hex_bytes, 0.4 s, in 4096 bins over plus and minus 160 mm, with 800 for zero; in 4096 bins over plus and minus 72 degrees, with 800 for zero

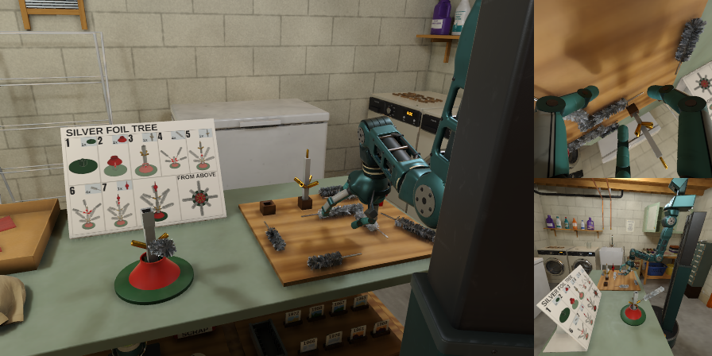R 197 440 884, -41 80 43, -71 -58 40, 81, tips 0 -49 152, 42 24 152, -42 24 153. Base. Camera 526, 0 37 93, 100 -1 0

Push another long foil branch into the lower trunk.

51842C56D9437CD73574D800800800800800800800800800800800800
